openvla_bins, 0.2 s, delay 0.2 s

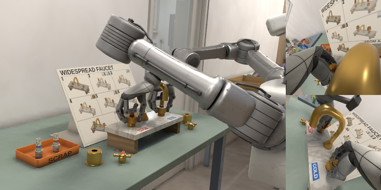R 77 58 1320, -5 97 22, -98 0 -22, 33, tips 14 25 134, 26 73 135, 7 74 134, -11 44 70. L -41 86 1155, -5 98 21, 98 0 22, 34, tips 14 -25 134, 26 -75 135, 7 -75 135, -11 -43 71. Base. Camera 428, 5 -98 -21

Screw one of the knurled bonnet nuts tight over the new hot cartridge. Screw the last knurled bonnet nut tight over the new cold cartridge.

128 128 128 128 137 130 40 128 132 125 128 125 127 127 126 127 128 128 127 127 128 128 128 137 130 42 128 124 127 128 130 128 128 130 128 128 128 126 128 128 128
